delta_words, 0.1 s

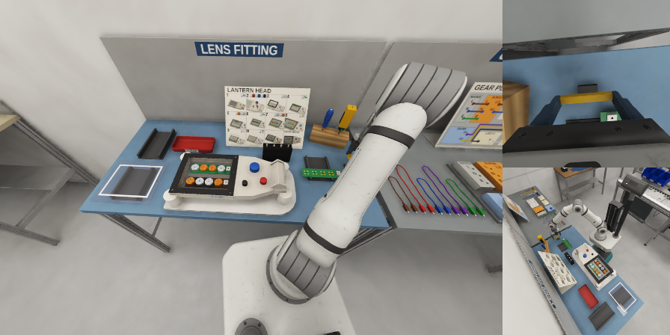R 481 598 528, 0 100 1, -5 1 -100, 91. Base. Head -8 51. Camera 641, 0 78 63, 100 0 0

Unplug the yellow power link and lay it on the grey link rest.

R right 1 down 7 away 1 tipaway 0 close 7 B500500500 E500500
